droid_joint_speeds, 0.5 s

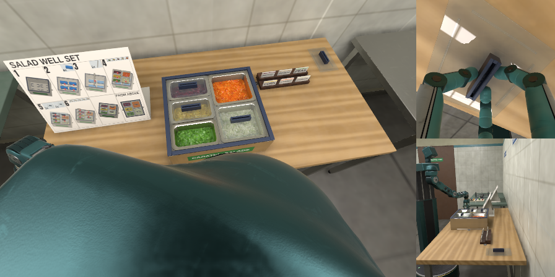R joints -100 50 40 25 -58 139, -60 591 25, 0 0 -100, 69 -72 0, 28, tips 0 -22 152, 20 11 152, -20 11 152. Torso joints 644. Base. Camera 82 29 716, 35 20 -91, 49 -87 0

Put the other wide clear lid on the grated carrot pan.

[0.00, 0.00, 0.00, 0.00, 0.00, 0.00, 0.99, 0.000, 0.024, -0.011, -0.026, -0.016, -0.010, 0.024, -0.015, -0.010, 0.000, 0.000, 0.000, 0.000]
